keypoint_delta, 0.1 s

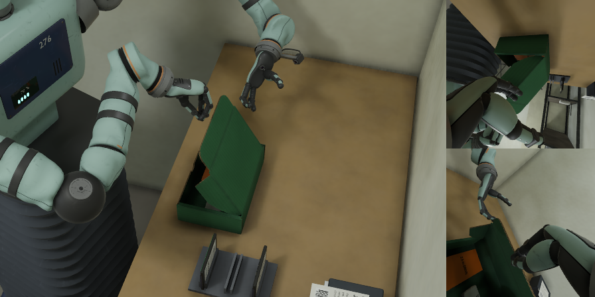R -46 968 949, 25 96 -9, 96 -23 18, 0, tips 11 37 104, 17 41 105, 5 40 105. L 102 1021 1061, 19 -15 -97, 77 -59 24, 70, tips 12 3 104, 18 -80 106, 3 -81 105. Base. Camera 1211, 0 75 66, 100 0 0

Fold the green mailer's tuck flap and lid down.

R535492490464505528466510522t502506497i501495498m499499499 L535491472450492480462525506t500500500i500500500m500500500 B500500500
